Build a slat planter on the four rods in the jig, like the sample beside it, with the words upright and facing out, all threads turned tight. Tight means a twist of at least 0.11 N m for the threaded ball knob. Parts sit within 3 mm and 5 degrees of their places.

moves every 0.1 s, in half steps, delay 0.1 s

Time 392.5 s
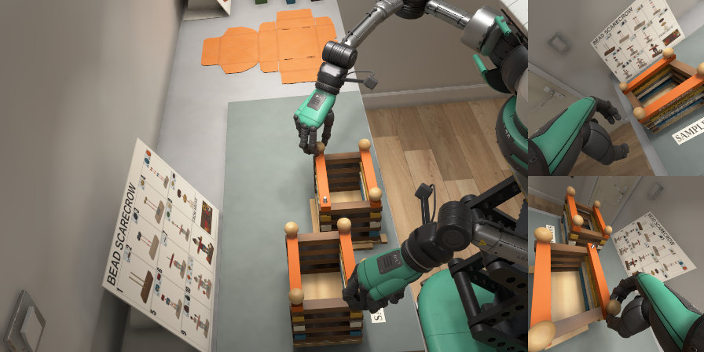C542 R510713516500600498426499433022t515527624i523565625m506564625r490540562l479540556e578664602 L528705397501600502600499503044t515483625i524424625m506423625r490460566l478461559e630678372

R500498498500602500500r500500497l500500498
R500498498500610500500e476456438
R500498498502616500500r500501497l500501498
R500498498502620500500e462464400
R500498498502620500500
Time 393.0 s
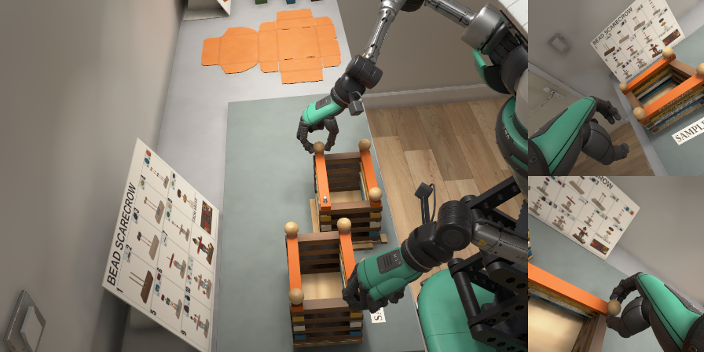C542 R510713516500600497402500520022t514527624i523564625m507564625r491540558l479540553e575652590 L528705398501600502600499503044t515483625i524424625m506423625r490460566l478461559e630679372

R500498500502620500500i500495499r499501499l500501499e468480386
R500498500504620500500
R500498498504620500500e472514390
R500498498502620498500t503513497r500501499l500501499
R500498498500620498500e478540408
